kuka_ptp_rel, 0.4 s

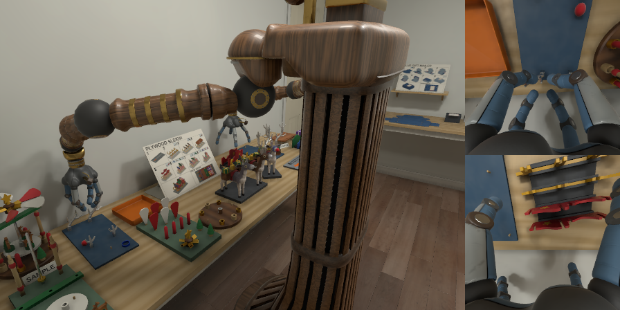R joints 59 78 -97 75 80 -80 -26, 745 -504 123, 0 0 -100, 71 71 0, 195, tips 0 -110 179, 146 0 157, 0 110 179, -146 0 158. L joints 51 86 -113 68 95 -68 -33, 773 495 99, 0 0 -100, -65 76 0, 34, tips 0 27 178, 27 0 179, 0 -26 178, -26 0 179. Torso joints 386. Base. Camera -370 929 711, 58 -74 -35, -79 -61 -2

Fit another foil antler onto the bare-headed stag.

R: PTP_REL {A1 -0.03, A2 -0.03, A3 -0.01, A4 -0.08, A5 0.00, A6 0.02, A7 -0.04}
R: GRIP(175.6)
R: SET_thumb({thumb_x 0.0, thumb_y 13.7, thumb_z 0.1})
R: SET_middle({middle_x 0.0, middle_y -12.9, middle_z -0.8})
L: PTP_REL {A1 -1.25, A2 -2.82, A3 -1.49, A4 -2.70, A5 -1.27, A6 2.62, A7 -0.59}
L: GRIP(34.1)
